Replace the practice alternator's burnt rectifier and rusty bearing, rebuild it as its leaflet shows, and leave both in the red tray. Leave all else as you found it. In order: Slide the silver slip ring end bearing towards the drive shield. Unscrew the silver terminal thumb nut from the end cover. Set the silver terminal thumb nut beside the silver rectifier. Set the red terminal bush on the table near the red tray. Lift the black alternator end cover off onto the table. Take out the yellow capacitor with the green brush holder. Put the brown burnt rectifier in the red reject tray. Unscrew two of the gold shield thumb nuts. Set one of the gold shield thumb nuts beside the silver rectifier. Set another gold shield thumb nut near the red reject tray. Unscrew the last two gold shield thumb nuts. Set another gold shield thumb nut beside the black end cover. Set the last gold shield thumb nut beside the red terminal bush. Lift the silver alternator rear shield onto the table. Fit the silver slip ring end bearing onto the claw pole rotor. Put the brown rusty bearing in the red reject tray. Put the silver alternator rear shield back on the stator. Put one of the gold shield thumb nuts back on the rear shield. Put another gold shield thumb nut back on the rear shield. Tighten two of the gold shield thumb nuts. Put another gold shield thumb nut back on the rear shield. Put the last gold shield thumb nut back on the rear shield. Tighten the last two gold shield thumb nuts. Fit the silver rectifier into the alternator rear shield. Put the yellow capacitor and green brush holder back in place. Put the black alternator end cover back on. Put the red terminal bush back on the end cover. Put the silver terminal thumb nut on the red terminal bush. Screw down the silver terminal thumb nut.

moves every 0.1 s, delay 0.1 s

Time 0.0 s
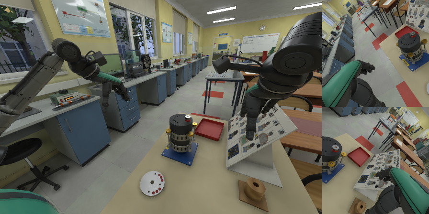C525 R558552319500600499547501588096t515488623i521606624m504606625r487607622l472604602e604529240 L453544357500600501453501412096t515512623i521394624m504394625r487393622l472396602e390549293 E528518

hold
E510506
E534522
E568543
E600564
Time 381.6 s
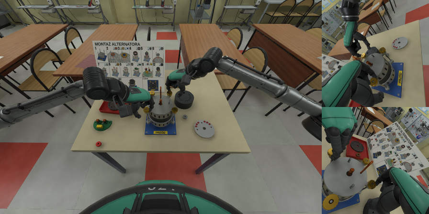C551 R515597346500600500424500565022t515522624i514575625m506544574r490540566l479539559e601557280 L482596318500600500423500436023t515478624i515424626m507457574r490459566l478460559e386558267 E500548

R505499498i502491499 L496499493i500510498
R504499512 L511499492
R492500515 L516500505i499495501
R470500503i499504501 L508500531i499492501
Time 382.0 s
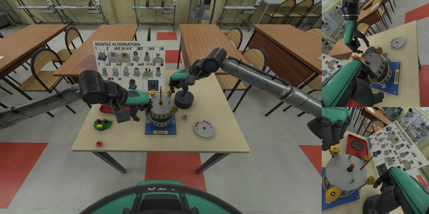C551 R518597347500600500424500565018t515522624i516566624m506543574r490540566l479539559e603557280 L483596315500600500423500436016t515478624i516437624m507457574r490459566l478460559e386559267 E500548

R469500489i499506501 L494500534
R490500479i499505501 L481500511
R507499481 L482499493
R507499493i500501500 L496499490
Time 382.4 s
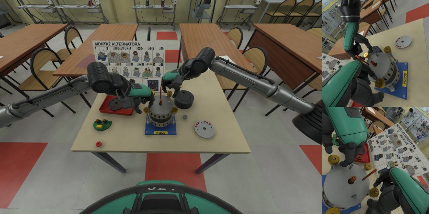C551 R510598343500600499424500565020t515522624i515571625m506544574r490540566l479539559e599559282 L481596324500600499423500436020t515478624i516429625m507457574r490459566l478460559e388559268 E500548

R505500504 L506500493
R506500509i500494499 L508500494i501507500
R508499508i500493499 L507500492i502508500
R509499506 L506500489i502510500e500498502
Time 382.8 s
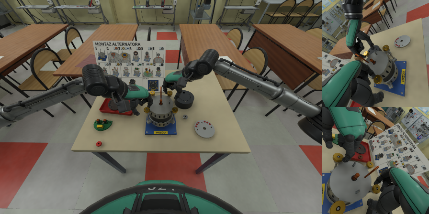C551 R512598343500600500423500564023t515522624i516576626m506544574r490540566l479539559e600559281 L481596322500600500423500436023t515478624i514423626m507457574r490459566l478460559e387559268 E500548

R511499503i500491499e505495498 L504500487i502511499
R512499500i500490499 L501500487i502513499
R511499496i500488499 L496500489i502514498
R507500492i501487499 L491500491i502514498
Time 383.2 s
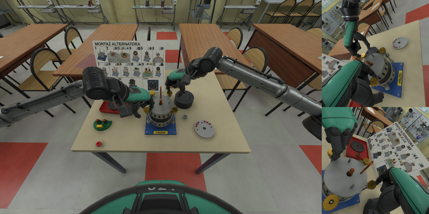C551 R515597346500600500424500565023t515522624i514577626m506544574r490540566l479539559e602557280 L482596318500600500423500436023t515478624i515423626m507457574r490459566l478460559e386558267 E500548

R505500498 L496500492i501512497
R504500511 L510500491i500506498
R492500515i501500500 L516500504i499497500
R469500504i500505500 L508500531i499492502
